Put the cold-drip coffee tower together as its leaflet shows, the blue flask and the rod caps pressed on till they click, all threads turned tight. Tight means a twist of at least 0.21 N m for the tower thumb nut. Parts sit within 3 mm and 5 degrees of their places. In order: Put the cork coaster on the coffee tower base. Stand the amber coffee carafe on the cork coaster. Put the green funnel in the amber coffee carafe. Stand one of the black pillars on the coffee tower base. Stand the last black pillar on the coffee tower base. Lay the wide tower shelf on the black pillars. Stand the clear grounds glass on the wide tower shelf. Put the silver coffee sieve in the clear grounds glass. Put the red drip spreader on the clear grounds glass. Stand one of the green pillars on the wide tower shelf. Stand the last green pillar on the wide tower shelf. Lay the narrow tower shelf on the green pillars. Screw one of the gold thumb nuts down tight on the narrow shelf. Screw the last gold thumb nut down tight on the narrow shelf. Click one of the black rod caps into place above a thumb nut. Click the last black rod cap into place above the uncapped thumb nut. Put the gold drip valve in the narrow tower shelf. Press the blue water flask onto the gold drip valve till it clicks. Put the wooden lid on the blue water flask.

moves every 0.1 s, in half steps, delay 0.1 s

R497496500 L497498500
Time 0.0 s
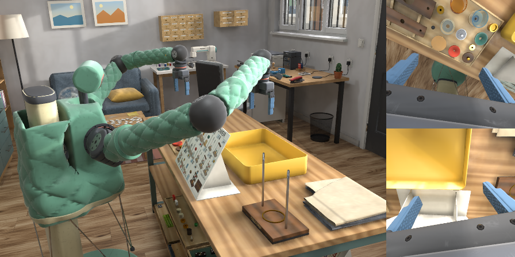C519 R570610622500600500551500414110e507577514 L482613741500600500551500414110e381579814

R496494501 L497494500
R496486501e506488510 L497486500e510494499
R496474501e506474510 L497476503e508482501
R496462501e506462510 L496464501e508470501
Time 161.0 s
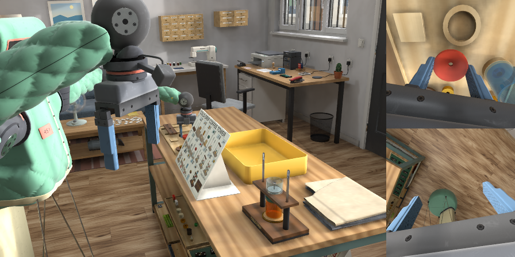C519 R473559393500600500455500411110e363559365 L486676734500600500600500503056e366585754

hold
L501470492
L504442483
L510418468
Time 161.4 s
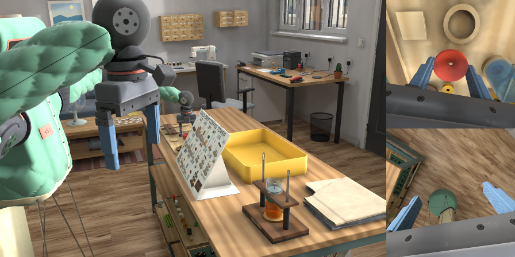C519 R473559393500600500455500411110e363559365 L487670733500600500600500503056e366584754

L517408455
L519404445
L520402443
L520404443
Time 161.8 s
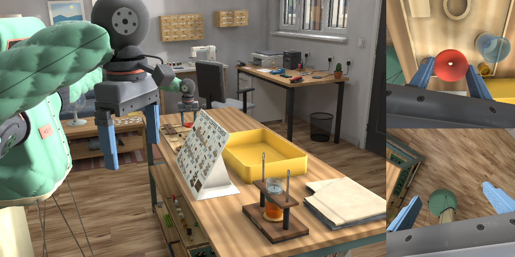C519 R473559393500600500455500411110e363559365 L491650722500600500600500503056e369583753

Re508494504 L520404443e543486492
L520404441
L522390437
L521396438
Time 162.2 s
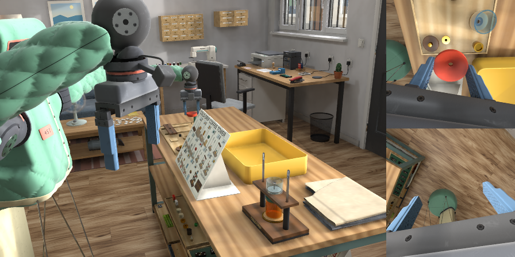C519 R473559393500600500455500411110e363559366 L496630709500600500600500503056e377580752

L519410442
L521412438
L524416432
L529444417e574478476
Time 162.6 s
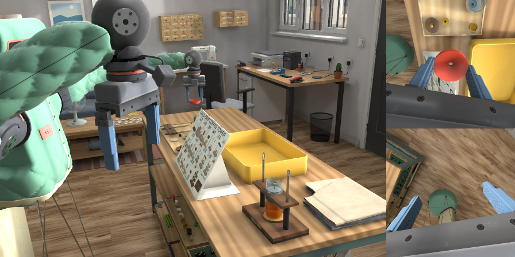C519 R473559393500600500455500411110e363559365 L501611696500600500600500503056e388576749

L535474405e585480470
L537488395e592484464
L537496395e588486462
L537498398e586486459
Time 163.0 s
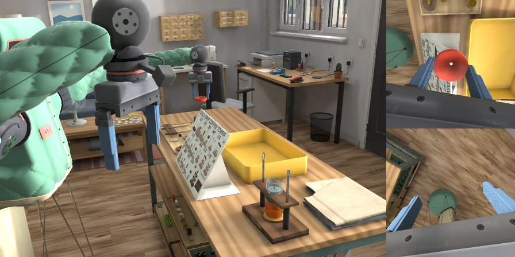C519 R473560393500600500455500411110e363559365 L509608674499600500600501503056e405572743

L537496398
L537496398
L537498398
L537498395
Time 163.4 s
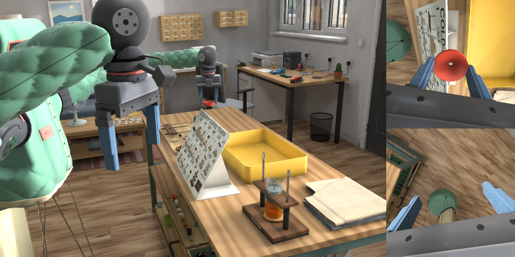C519 R473559392500600500455500411110e362559365 L518608651499600500600501503056e422570733

L537498398e586490438
L537498398e583490434
L537498401e581492431
Re511498501 L535500399e578496426
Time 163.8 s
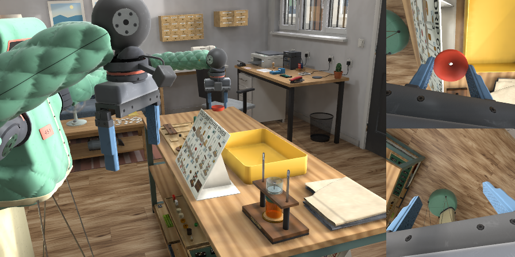C519 R473560392500600500455500411110e362559365 L526608629499600500600501503056e439567720

L537496398e579494420
L538496397e580494411
L538496397e574494411
L535498399
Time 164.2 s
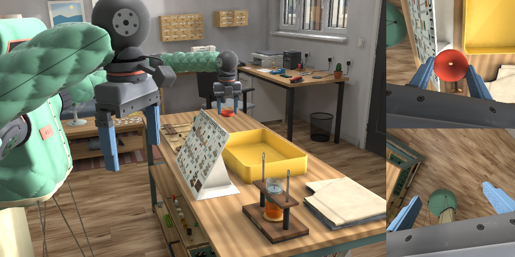C519 R473560392500600500455500411110e363560365 L535608606499600500600501503056e454565703

L535498399
L535496399
L537498398
L537500398
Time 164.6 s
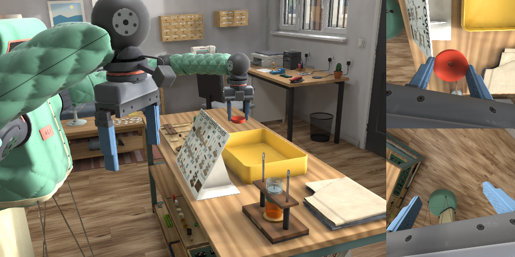C519 R473559392500600500455500411110e363560365 L544608583499600500600501503056e467564684

L535504399e550500395
L537512401
L536518404
L536522404
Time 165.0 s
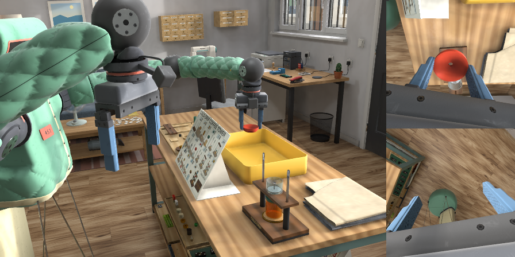C519 R473559392500600500455500411110e363560365 L552611560499600500600501503056e476565662

L536522404
L533526403
L532532408
L529552420
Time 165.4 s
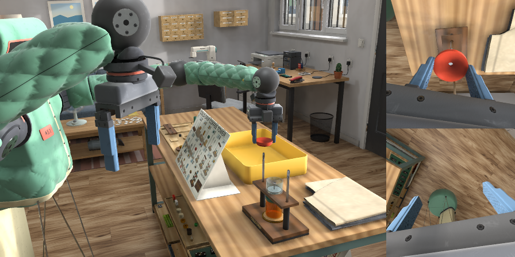C519 R473559392500600500455500411110e363560365 L560617539499600500600501503056e482568640

L524570438
L516574460
L509566477
L502548490
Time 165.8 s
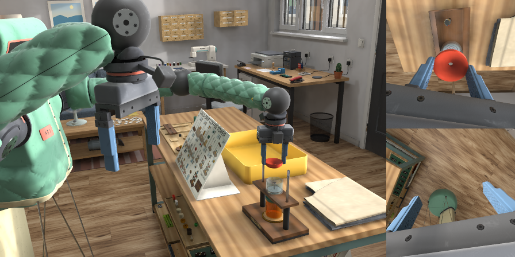C519 R473559392500600500455500411110e363559365 L565632528499600500600501503056e484576628

L499530496
L499520498
L499516498
L500510500
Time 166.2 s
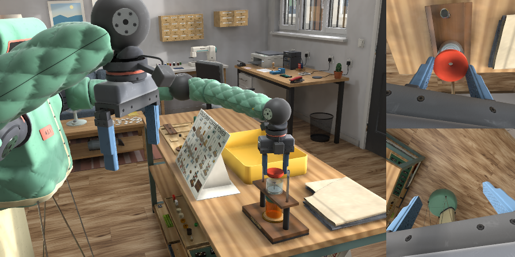C519 R473559392500600500455500411110e363560365 L565639527500600500600500503056e484579626

hold
hold
hold
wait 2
L495496504
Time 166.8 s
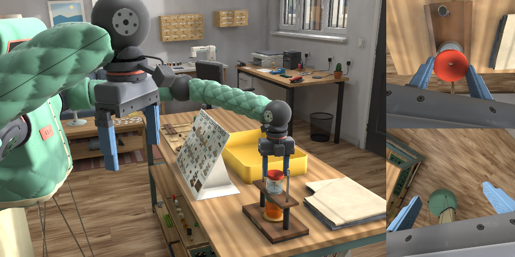C519 R473559392500600500455500411110e363559365 L565639527500600500600500503056e484579626

hold
L497496505
hold
hold
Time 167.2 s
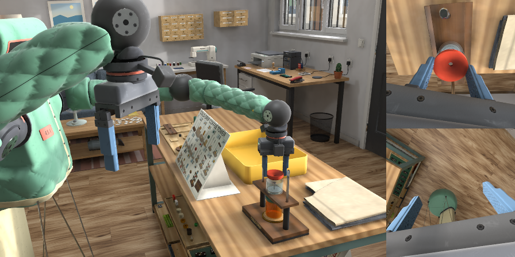C519 R473559392500600500455500411110e363559365 L565639527500600500600500503056e484579627

hold
L498502501
L498508501
L497510503
L497508503
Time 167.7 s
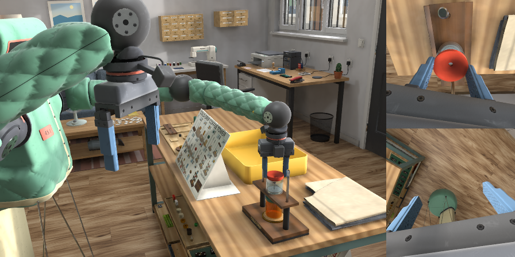C519 R473559392500600500455500411110e363559365 L565641527500600500600500503056e484580627

L497508503
L497508503
L498508501
L498506501
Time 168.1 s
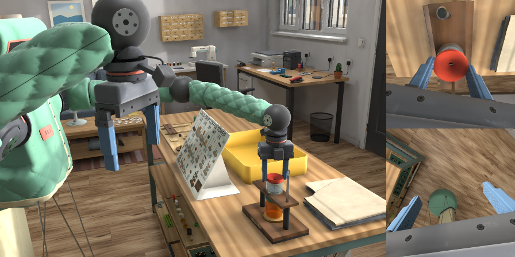C519 R473559392500600500455500411110e363559365 L565643527500600500600500503056e484581627

hold
L497498503
hold
hold
L497498503500500500513
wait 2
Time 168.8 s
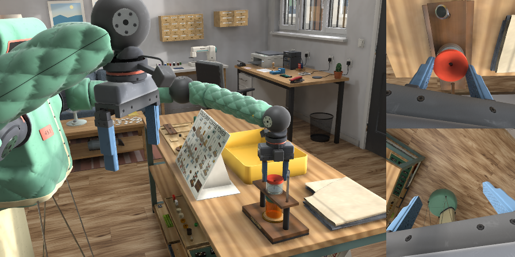C519 R473559392500600500455500411110e363559365 L565644527500600500600500503056e484582627

hold
hold
hold
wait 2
L497470505
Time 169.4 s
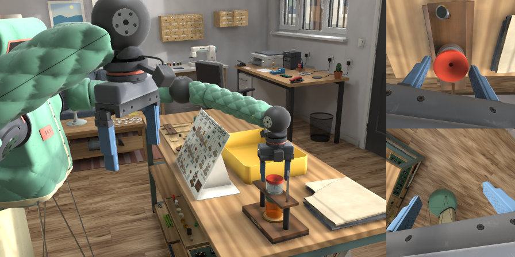C519 R473559392500600500455500411110e363559365 L565644527500600500600500503069e484582627

L495440512
L489414527
L484406543
L479408562
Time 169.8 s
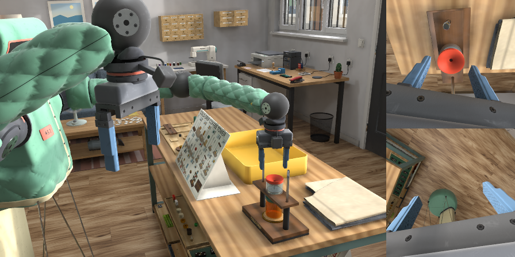C519 R473559392500600500455500411110e363559365 L563628532500600500600500503069e484573633

L477420578501502502469
L472440594504506502500e486468564
L469460600506510500500
L467466607510510499500
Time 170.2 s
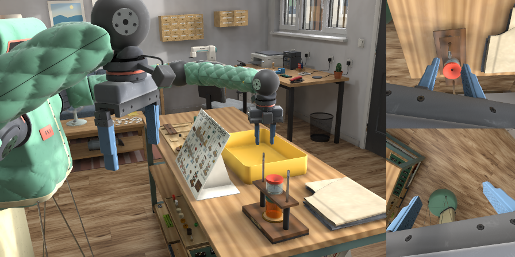C519 R473559392500600500455500411110e363560365 L558615551500600502600500499038e480565651

L466468608511512501500
L467472612511514501500
L467478609511514501500
L465484611510514499500
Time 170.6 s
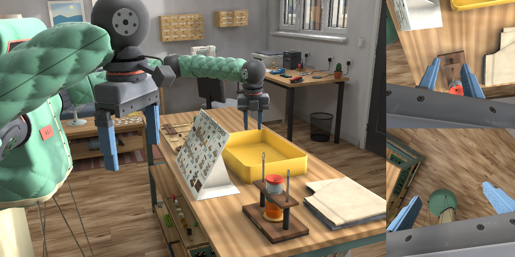C519 R473559392500600500455500411110e363560365 L551610574501599510599500489038e473561670

L465492613510514499500
L467496612512514498500
L466496615513514500500
L467496612512514498500e459494566
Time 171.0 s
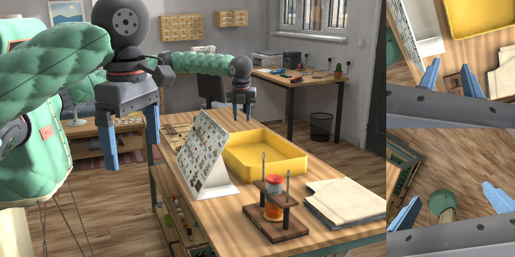C519 R473559393500600500455500411110e363560365 L544609598504598518598500478038e463560689

L468498611512514498500
L467498609510514499500
L467498612510514497500
L468498614510514497500
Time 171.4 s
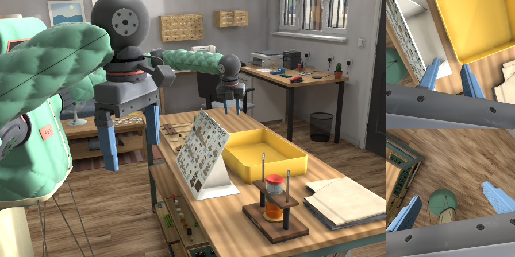C519 R473559392500600500455500411110e363560365 L537609622509596525595500468038e451560706

L467498612510514497500e444502561
L467498609510514497500
L468496611510514497500
L470496610510512497500
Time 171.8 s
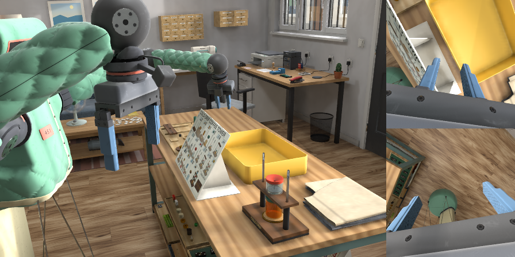C519 R473559392500600500455500411110e363560365 L530609646515594531591500458038e435561722

L468498611510512497500
L468498608509514495500e431510551
L468498611510514494500
L467496612510514494500
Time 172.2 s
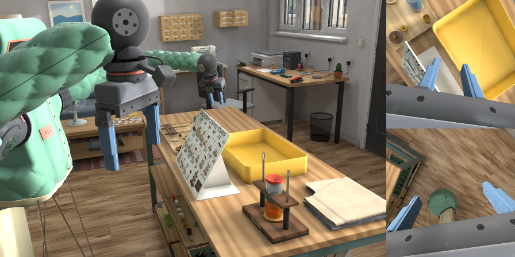C519 R473559393500600500455500411110e363560365 L524609669522591536586500449038e418564735

L467500612509514495500
L468508611508514494500
L470520604508514494500
L472530603509512495500e425526532
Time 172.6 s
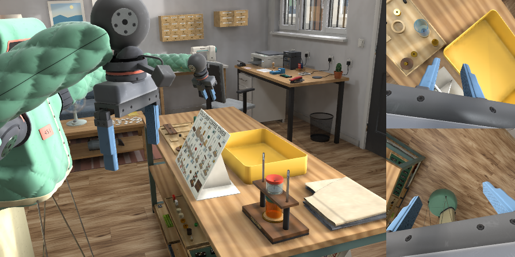C519 R473559392500600500455500411110e363560365 L517611693529587538580500440038e398570745

L472538603509512492500e424524528
L471540598509512492500
L469544602508514494500
L471544598508514494500
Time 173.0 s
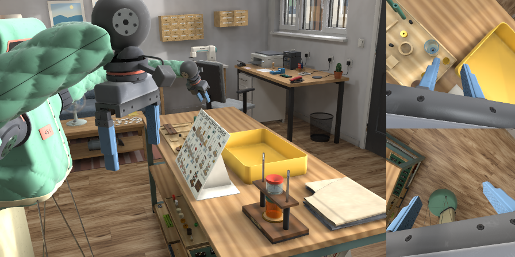C519 R473559393500600500455500411110e363560365 L512620714537583541574500432038e379576751

L470544601506512492500
L472542597506512492500
L471540596506512492500
L471542598506514492500
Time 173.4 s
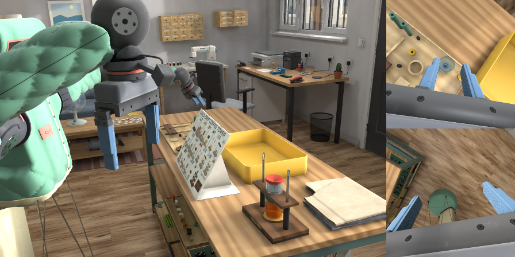C519 R473559393500600500455500411110e363560365 L506630736545579541567500426038e361582754

L471542598506514492500
L471542598506512492500
L471540596506512492500e448516497
L471542598505510493500e452516499
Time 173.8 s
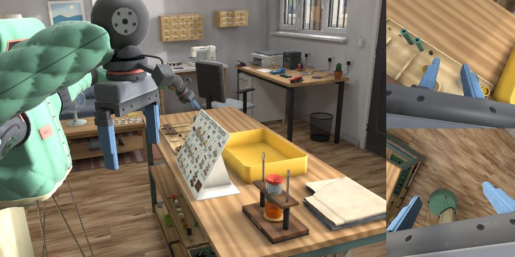C519 R473559393500600500455500411110e363559365 L500640757553575540559500420038e346585755

L471542598503508495500e462512498
L468544598
L468542595
L472534581
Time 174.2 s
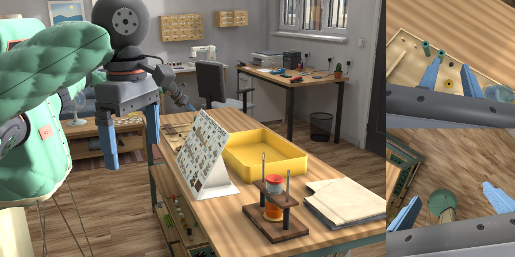C519 R473559393500600500455500411110e363559365 L494650778556573539556500417038e338587754

L476530570502500499500
L482520550
L487512532
L493502514
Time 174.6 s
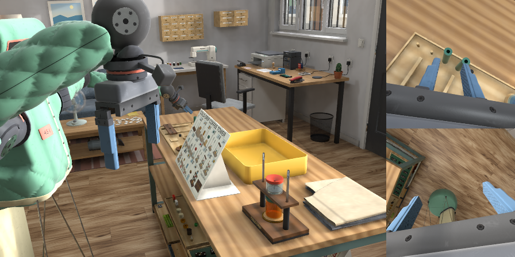C519 R473559393500600500455500411110e363559365 L490655790557572539556500417038e336587754

Le504508499
hold
hold
hold
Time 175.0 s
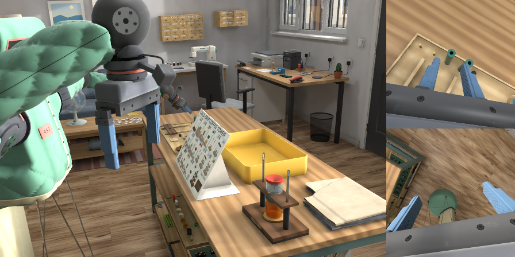C519 R473559393500600500455500411110e363559365 L490655791557572539556500417038e336588754

hold
hold
L500494497
L502494496
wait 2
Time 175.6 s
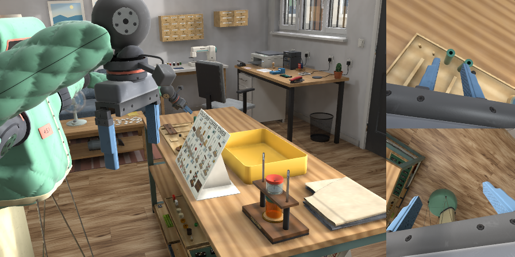C519 R473559393500600500455500411110e363559365 L490655790557572539556500417038e336588754

L505514503500500500489
L513532510
L519544513
L520546514
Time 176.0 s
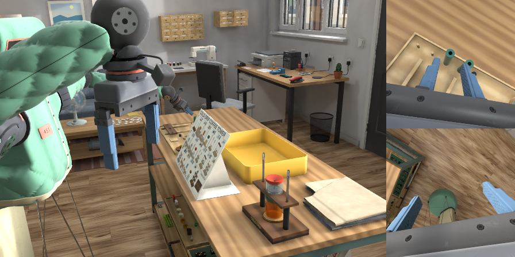C519 R473559393500600500455500411110e363559365 L492660792557573539556500417028e341587754

L523542515
L521536516
L519530516
L519524513
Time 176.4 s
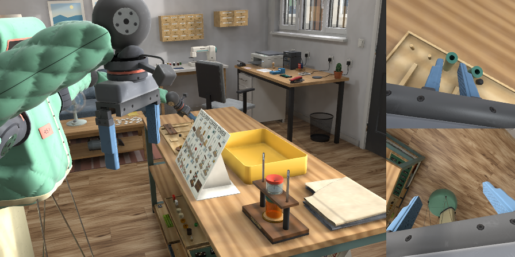C519 R473559393500600500455500411110e363559365 L498670795557573539556500417027e350586755

L515516508
L508510506
L503502503
hold
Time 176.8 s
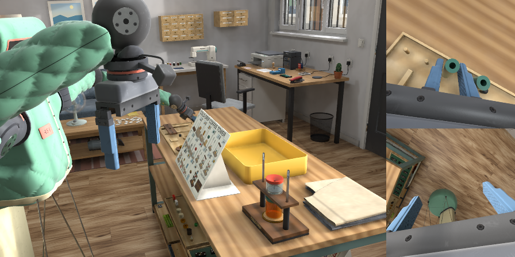C519 R473559393500600500455500411110e363559365 L501674797557573539556500417027e354585755

hold
L499494498500500500473
L499496498
hold
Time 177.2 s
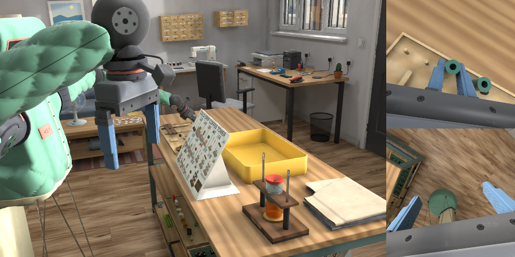C519 R473559393500600500455500411110e363559365 L501674798557573539556500417018e355585755

hold
L499488498
L499474498
L499466498
L497468497
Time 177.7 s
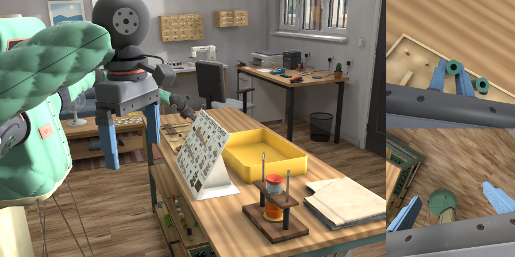C519 R473559393500600500455500411110e363559365 L501671798557573539556500417018e353585755

L497476497
hold
hold
hold
